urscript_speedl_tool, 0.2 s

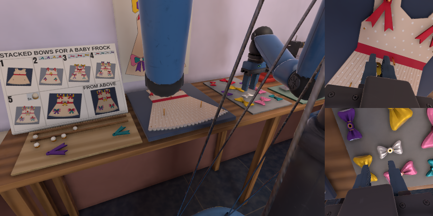R 402 328 759, 0 100 0, 92 0 39, 37. L -1 321 734, 0 100 -1, 87 0 49, 14. Base. Camera 389, 0 50 87, 100 1 0

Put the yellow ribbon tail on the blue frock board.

speedl(in_tool([0.000, 0.000, 0.000, 0.00, 0.00, 0.00]), a=5) # right
rq_move(156) # right
speedl(in_tool([0.025, 0.052, -0.002, -0.02, 0.02, 0.52]), a=5) # left
rq_move(255) # left
set_base([0.000, 0.000, 0.00])
